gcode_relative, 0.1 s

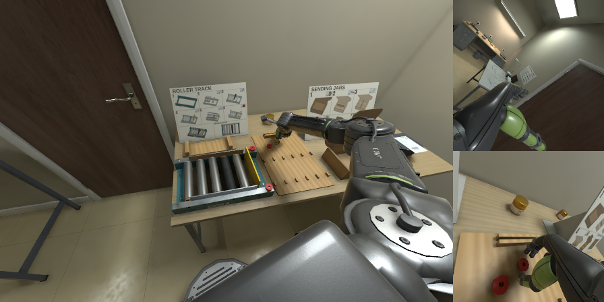R 537 -574 41, 0 0 -100, 59 -81 0, 42, tips 15 19 124, 24 76 126, 6 75 125, -10 40 66, -21 39 60. L 382 341 622, 99 -15 3, -15 -99 -2, 96, tips 15 12 123, 21 -106 124, 4 -106 125, -13 -107 122, -28 -104 102. Base. Head -26 47. Camera 94 -36 625, 61 -30 -73, -43 -90 0

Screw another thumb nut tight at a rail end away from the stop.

T1 G91 G1 X1.0 Y0.4 Z-3.8 A0.0 B0.0 C0.0 S41.7
